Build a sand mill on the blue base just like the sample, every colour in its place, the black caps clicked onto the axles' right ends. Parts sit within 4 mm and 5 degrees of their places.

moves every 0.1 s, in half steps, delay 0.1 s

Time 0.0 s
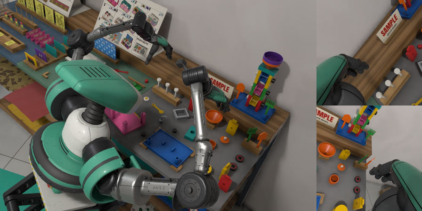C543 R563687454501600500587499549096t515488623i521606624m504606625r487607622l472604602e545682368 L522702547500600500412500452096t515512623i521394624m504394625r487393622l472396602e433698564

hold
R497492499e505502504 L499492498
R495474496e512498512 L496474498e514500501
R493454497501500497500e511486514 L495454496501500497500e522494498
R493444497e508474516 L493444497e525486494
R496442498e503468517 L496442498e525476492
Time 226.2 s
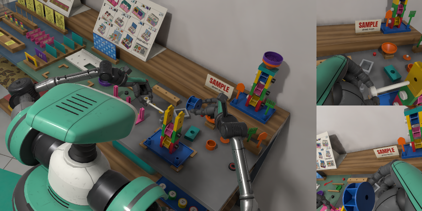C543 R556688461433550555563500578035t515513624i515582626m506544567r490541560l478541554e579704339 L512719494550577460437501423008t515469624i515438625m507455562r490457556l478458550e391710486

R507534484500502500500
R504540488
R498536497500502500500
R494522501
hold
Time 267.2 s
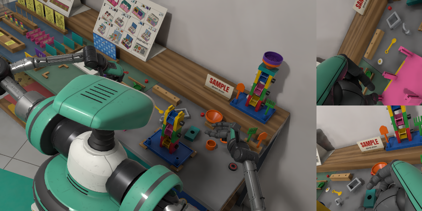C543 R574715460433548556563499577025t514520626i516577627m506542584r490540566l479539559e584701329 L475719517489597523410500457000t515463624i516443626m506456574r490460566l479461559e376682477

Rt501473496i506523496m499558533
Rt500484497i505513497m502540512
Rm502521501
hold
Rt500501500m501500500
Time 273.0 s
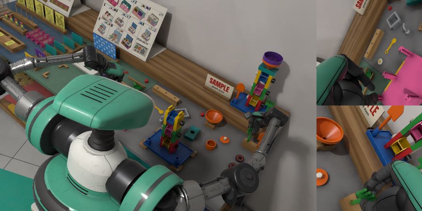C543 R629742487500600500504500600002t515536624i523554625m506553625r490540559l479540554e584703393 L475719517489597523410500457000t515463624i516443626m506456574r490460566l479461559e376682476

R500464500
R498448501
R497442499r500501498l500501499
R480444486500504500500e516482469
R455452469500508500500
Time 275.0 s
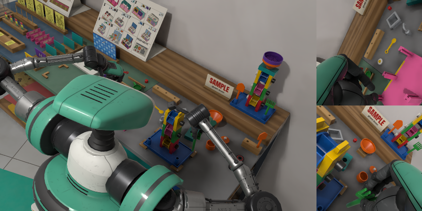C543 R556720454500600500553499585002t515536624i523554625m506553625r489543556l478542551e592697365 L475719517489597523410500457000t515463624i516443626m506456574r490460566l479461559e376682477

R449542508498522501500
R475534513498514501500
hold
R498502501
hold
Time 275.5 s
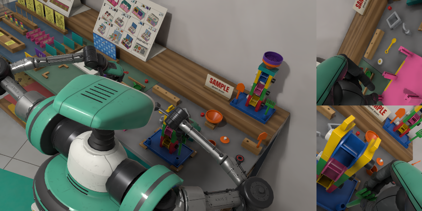C543 R547727455500600500564500577002t515536624i523554625m506553625r489543556l478542551e590699377 L475720517489597523410500457000t515463624i516443626m506456574r490460566l479461559e376682477

hold
R500506500500498500500
R501514502501494502500
R503522501504490502500
R502522499505488504500t500516494i499492497
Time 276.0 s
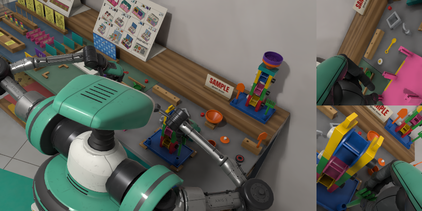C543 R547729455499600500562500579002t515536624i523554625m506553625r489543556l478542551e590700376 L475719517489597523410500457000t515463624i516443626m506456574r490460566l479461559e376682476

R500516500
R500506500501496502500
hold
hold
R500500500
R500502500499504498500
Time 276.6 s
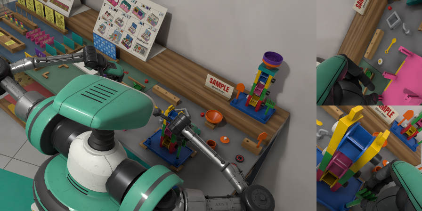C543 R547732455497600502558500582002t515537624i524554625m506553625r489543556l478542551e591702372 L475719517489597523410500457000t515463624i516443626m506456574r490460566l479461559e376682476

R498506501501508497500
R498510501501508497500
R499512498
R500510500
R500510500
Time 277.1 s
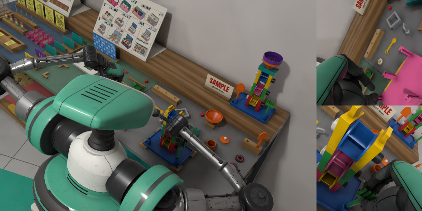C543 R547734455499600502561499579002t515537624i524554625m506553625r489543556l478542551e590703374 L475719517489597523410500457000t515463624i516443626m506456574r490460566l479461559e376682477

R500510500
R499510498
R499510498t502516494
R500510500
R500510500
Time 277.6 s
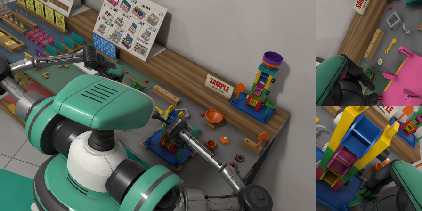C543 R547736455499600502561499579002t515537624i524554625m506553625r489543556l478542551e590704373 L475719517489597523410500457000t515463624i516443626m506456574r490460566l479461559e376682477

R500510500
R500510500
R500510500
R502512499
R500510500
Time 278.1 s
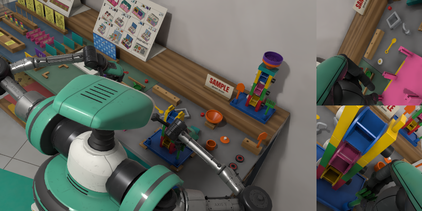C543 R547739455499600502561499579002t515537624i524554625m506553625r489543556l478542551e590706373 L475719517489597523410500457000t515463624i516443626m506456574r490460566l479461559e376682476

R499510498
R499510498
R500508500
hold
hold
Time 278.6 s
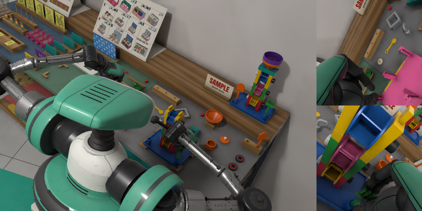C543 R547742455499600502561499579002t515537624i524554625m506553625r489543556l478542551e590707372 L475719517489597523410500457000t515463624i516443626m506456574r490460566l479461559e376682476

R500502500500498500500
R500502500500492500500
R500500500500486500500
hold
hold
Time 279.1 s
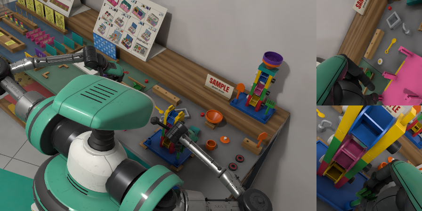C543 R547742455499600502556499583002t515537624i524554625m506553625r489543556l478542551e590707371 L475719517489597523410500457000t515463624i516443626m506456574r490460566l479461559e376682477

hold
Rt501508498i499496499m500496499
Rt501500500i500499500m500499500
Rt500499500i500501500m500501500
Rt500499500i500502500m500502500
Rt500499500i500503500m500503500
Rt500498500i500503500m500503500
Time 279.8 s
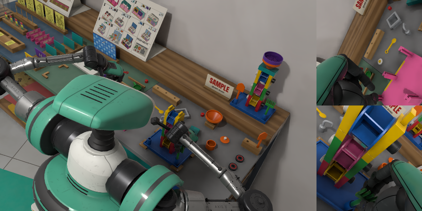C543 R547742455499600502556499583006t515534624i524556626m506555626r489543556l478542551e590707370 L475719517489597523410500457000t515463624i516443626m506456574r490460566l479461559e376682477

Rt500493500i500507500m500508500r500498504l501498502
Rt500495500r500499503l500499503
Rt500498500r500498507l501498506
Rr500500504
Rr500500504l500500503
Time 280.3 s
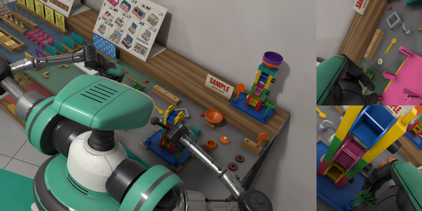C543 R547742455499600502556499583019t515529624i524563626m506563626r490541560l478540555e590707370 L475719517489597523410500457000t515463624i516443626m506456574r490460566l479461559e376682476

Rr500500502l500500502
R499500498r500500502
hold
R500488500r500499501l501500501
R500468500e503480505
R503450498500498500500r500499501
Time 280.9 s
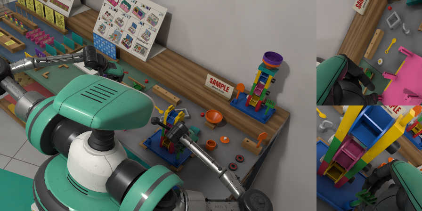C543 R547740455499600502556499583019t515530624i524563626m506564626r490541565l479539559e590706370 L475719517489597523410500457000t515463624i516443626m506456574r490460566l479461559e376682477

R508444498
R527450491499496498500
R557458482498492497500
R583464478499488494500
R597468479498484492500
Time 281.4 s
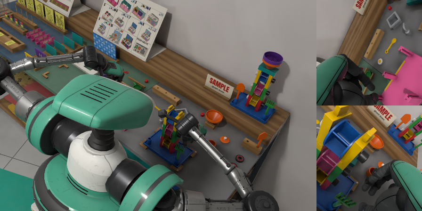C543 R557727452501600501551498586019t515530624i524563626m506564626r490540566l479539560e592699362 L475720517489597523410500457000t515463624i516443626m506456574r490460566l479461559e376682476

R603470485498482489500
R607474491498482489500
R607478499498482489500
R607482503497480488500e496486470
R607484508497480488500
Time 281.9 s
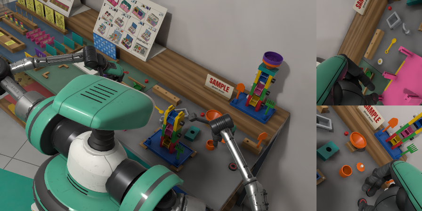C543 R582721451510600500538496593019t515530624i524563626m506564626r490540566l479539560e591697349 L475719517489597523410500457000t515463624i516443626m506456574r490460566l479461559e376682476

R608486512497480488500
R606490518499478487500
R605494523499476487500
R604498529498476485500
R602502534498476485500
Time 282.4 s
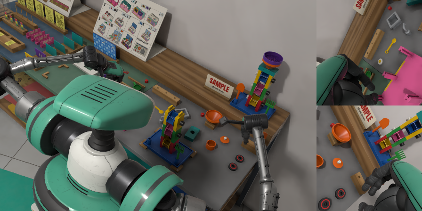C543 R610718455521598500519496598019t515530624i524563626m506564626r490540566l479539560e591696349 L475719517489597523410500457000t515463624i516443626m506456574r490460566l479461559e376682476

R599508543498474485500
R594514551497472483500
R579524562496470481500e500502577
R563534574498470480500e494502583
R537538573498474485500
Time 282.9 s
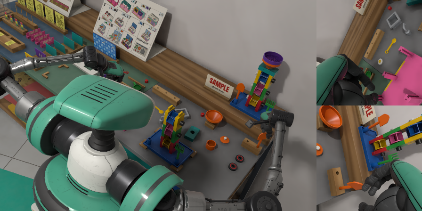C543 R634722468533594504494498600019t515530624i524563626m506564626r490540566l479539560e592697365 L475719517489597523410500457000t515463624i516443626m506456574r490460566l479461559e376682477

R509536562497482488500
R493526542499488491500
R492512521
hold
hold
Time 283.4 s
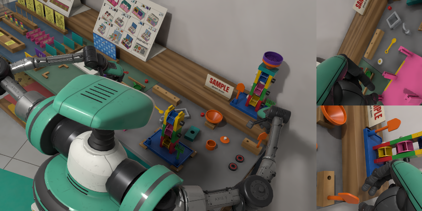C543 R637728479540592507482500598019t515530624i524563626m506564626r490540566l479539560e590699378 L475719517489597523410500457000t515463624i516443626m506456574r490460566l479461559e376682477

hold
R501516497t500497500i500503500m500503500
R501532495
R501540495500498500500
R501536497
R500530500
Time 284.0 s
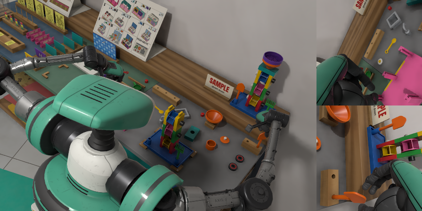C543 R637733479540591507482500598024t515527624i524566626m506566626r490540566l479539560e590701377 L475719517489597523410500457000t515463624i516443626m506456574r490460566l479461559e376682476

R500522500
R500512500
hold
hold
hold
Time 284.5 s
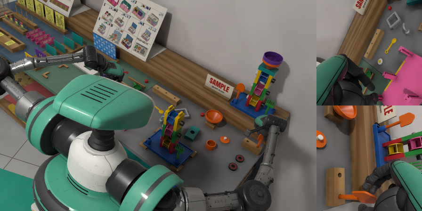C543 R638738479540591508481500598025t515527624i524566626m506567626r490540566l479539560e590703377 L475719517489597523410500457000t515463624i516443626m506456574r490460566l479461559e376682476

Rt500505501i500494500m500494500
R500500500t500505501
Rt500506500i500494500m500494500
Rt500507500i500494500m500494500
Rt500506500i500494500m500494500
Rt500506499i500493499m500494499
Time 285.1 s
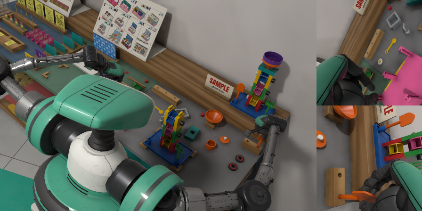C543 R638738479540591508481500598008t515535625i524558626m506558626r490540566l479539560e590703377 L475719517489597523410500457000t515463624i516443626m506456574r490460566l479461559e376682476

Rt500506499i500494499m500494499
Rt500502499i500498499m500499499
Rt501508497i499497499m500497498r500500499l500500499
Rt501515495i498495498m499495497r500500497l500500497
Rt502518493i498492497m499492496l501500497
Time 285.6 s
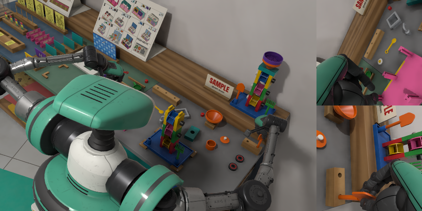C543 R638738479540591508481500598000t515538624i524554625m506554625r490540565l479539559e590703377 L475719517489597523410500457000t515463624i516443626m506456574r490460566l479461559e376682477

Rr500500497
Rt502516494r500500497l501501498
Rl500500498
Rr500500497l500500498
Rl500500498
Ri497491496r500501497l500501498
R500488500
R500468500r500501498l500501498
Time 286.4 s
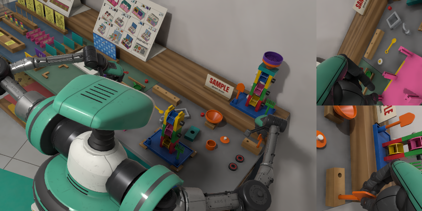C543 R638738479540591508481500598000t515540624i524553625m506554625r490540559l478540553e590703377 L475719517489597523410500457000t515463624i516443626m506456574r490460566l479461559e376682476

R500450500
R500444500
R491440494500504500500r500502499l500501499
R477432481500510500500e507472473
R459430464500516500500e510472452
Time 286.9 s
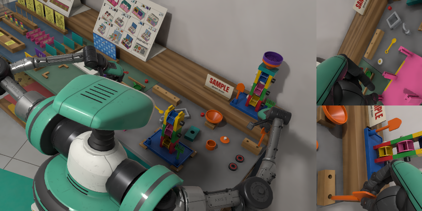C543 R637727478540591507482500598000t515540624i524553625m506554625r490542556l478541551e590699378 L475719517489597523410500457000t515463624i516443626m506456574r490460566l479461559e376682476

R445430451500518500500e510474443
R436438445500520500500
R432444441500522500500
R430450437498522501500
R427454437498522501500
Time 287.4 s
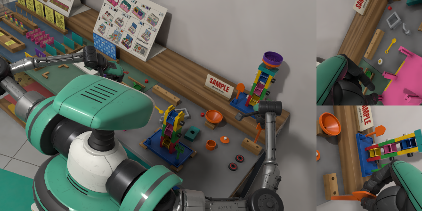C543 R623711466541591502498499600000t515540624i524553625m506554625r490543556l478542551e592693363 L475719517489597523410500457000t515463624i516443626m506456574r490460566l479461559e376682476

R424458436498522501500
R424460436498522501500
R426462435498522501500e495480465
R425462433498520501500e495480468
R423462434498520501500e495482477
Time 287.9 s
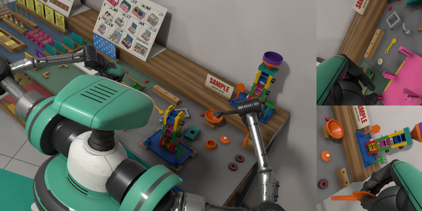C543 R604700449541591494517499598000t515540624i524553625m506554625r490543556l478542551e591690352 L475719517489597523410500457000t515463624i516443626m506456574r490460566l479461559e376682477

R424464436498520501500e496480481
R436466445498518501500
R450472456498512501500
R467480473498508501500
R486490488
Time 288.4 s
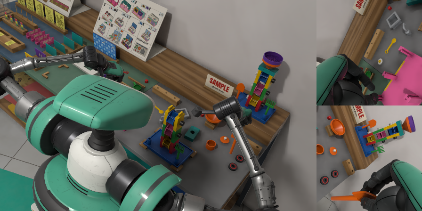C543 R587692434540591488532498595000t515540624i524553625m506554625r490543556l478542551e590685346 L474719517489597523410500457000t515463624i516443626m506456574r490460566l479461559e376682477

R496496498
hold
R500500500498500501500
hold
B500502500
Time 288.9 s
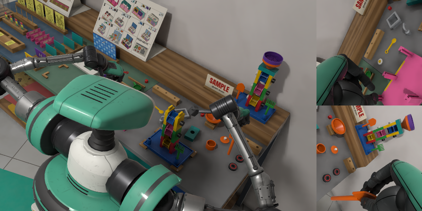C543 R585691432539591486534500594000t515540624i524553625m506554625r490543556l478542551e590684347 L475719517489597523410500457000t515463624i516443626m506456574r490460566l479461559e376682477

B499507500
R498498501 B497515500
B495524501
B493532501
B492538501
